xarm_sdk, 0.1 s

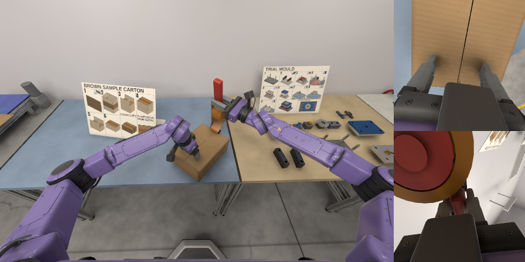R 646 -83 306, 66 75 0, -73 65 -21, 26. L 504 31 120, 18 -17 -97, -66 -75 1, 79. Base. Head 0 49. Camera 126 0 692, 66 0 -75, 0 -100 0
right.set_servo_cartesian([645.5, -83.2, 306.1, -90.5, 77.9, -41.9])
right.set_gripper_position(237)
left.set_servo_cartesian([504.3, 30.8, 119.8, 179.7, -14.4, -41.3])
left.set_gripper_position(715)
base.move(0.0, 0.0, 0.0)
head.move(0.1, 48.7)

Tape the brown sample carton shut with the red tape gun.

right.set_servo_cartesian([618.6, -57.2, 299.1, -92.7, 74.6, -43.8])
right.set_gripper_position(3)
left.set_servo_cartesian([520.0, 49.2, 117.9, 168.2, -13.9, -38.6])
left.set_gripper_position(481)
